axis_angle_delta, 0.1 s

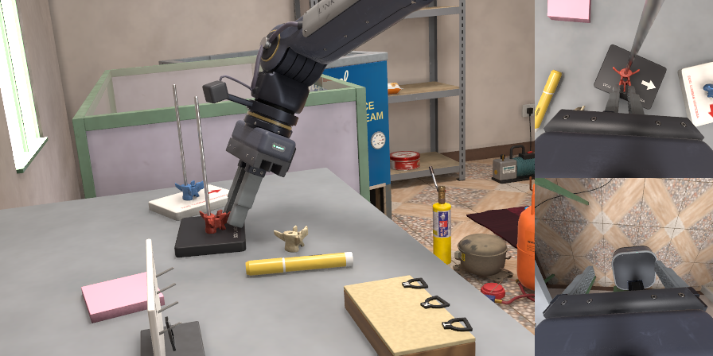R 438 81 131, 0 0 -100, 0 -100 0, 110. L 590 583 31, -1 45 -89, 100 3 1, 14. Camera -180 788 294, 92 -30 -26, -34 -94 -8

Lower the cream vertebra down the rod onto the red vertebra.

right position: 0.0 0.0 0.0
left position: 0.2 -0.2 0.1
